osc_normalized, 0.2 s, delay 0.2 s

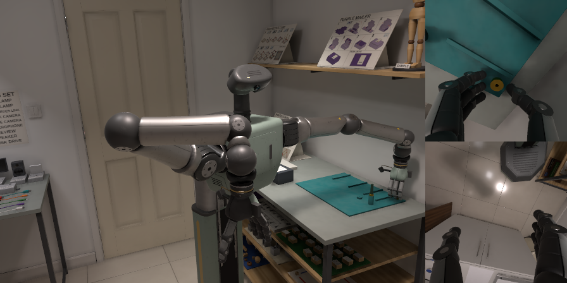R 378 -346 296, 0 -1 -100, 0 100 -1, 126, tips 0 -75 145, 23 74 147, 0 74 147, -23 74 147. L 341 798 35, 0 -1 -100, -10 100 -1, 36, tips 0 28 145, 23 -26 146, 0 -26 146, -23 -26 146. Base. Camera 933 -909 800, -73 63 -27, 66 75 -5

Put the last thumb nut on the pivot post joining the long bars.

[-0.002, 0.000, 0.001, 0.000, 0.000, 0.000, -1.00, 0.000, 0.000, 0.000, 0.000, 0.000, 0.000, 0.000, 0.000, 0.000, 0.000, 0.000, 0.000, -0.006, -0.001, -0.008, 0.000, 0.000, 0.000, 0.44, 0.000, 0.000, 0.000, 0.000, 0.000, 0.000, 0.000, 0.000, 0.000, 0.000, 0.000, 0.000, 0.000, 0.000, 0.000]
